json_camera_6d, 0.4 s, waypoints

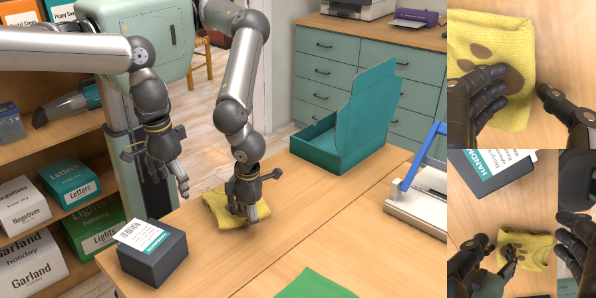R -118 77 922, 14 81 57, -58 -40 71, 80, tips 0 -49 145, 23 48 147, 0 48 147, -23 48 147. L 55 169 1010, 1 74 67, 34 63 -70, 32, tips 0 26 145, 23 -24 147, 0 -24 147, -23 -24 147. Base. Camera 706, -7 -85 -52
{"right": {"position": [-0.118, 0.077, 0.922], "rotation": [-0.802, 0.430, -0.415, -0.581, -0.397, 0.711], "gripper": 0.080, "thumb": [0.000, -0.049, 0.145], "index": [0.023, 0.048, 0.147], "middle": [0.000, 0.048, 0.147], "ring": [-0.023, 0.048, 0.147]}, "left": {"position": [0.055, 0.169, 1.010], "rotation": [0.942, -0.230, 0.246, 0.336, 0.628, -0.702], "gripper": 0.032, "thumb": [0.000, 0.026, 0.145], "index": [0.023, -0.024, 0.147], "middle": [0.000, -0.024, 0.147], "ring": [-0.023, -0.024, 0.147]}, "base": [0.000, 0.000, 0.000]}

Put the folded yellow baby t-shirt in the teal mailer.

{"right": {"position": [-0.118, 0.077, 0.922], "rotation": [-0.802, 0.430, -0.415, -0.581, -0.397, 0.711], "gripper": 0.080, "thumb": [0.000, -0.049, 0.145], "index": [0.023, 0.047, 0.147], "middle": [0.000, 0.048, 0.147], "ring": [-0.023, 0.048, 0.147]}, "left": {"position": [0.056, 0.174, 1.013], "rotation": [0.942, -0.230, 0.246, 0.336, 0.628, -0.702], "gripper": 0.033, "thumb": [0.000, 0.026, 0.145], "index": [0.023, -0.024, 0.147], "middle": [0.000, -0.025, 0.147], "ring": [-0.023, -0.023, 0.147]}, "base": [-0.001, 0.001, 0.001]}
